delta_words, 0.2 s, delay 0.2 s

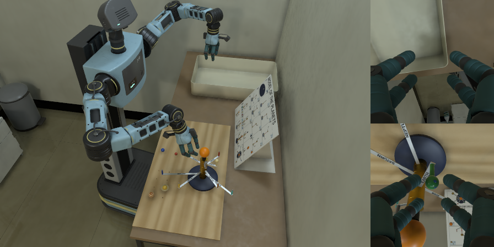R 29 1016 839, 37 93 -7, 18 0 98, 27, tips 19 -21 131, 19 22 131, -19 20 131, -19 -20 131. L 140 903 1416, 0 100 0, -34 0 -94, 43, tips 19 30 131, 19 -29 131, -19 -29 131, -19 29 131. Base. Camera 1175, 0 71 70, 100 0 0

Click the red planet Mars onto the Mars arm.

R left 26 up 16 away 35 tipaway 1 ccw 3 tipleft 5 close 1t500499500i500499500m500500499r500500500 L right 0 tipaway 0 open 1t500500500i500500501m500500501r500500501 B500500500
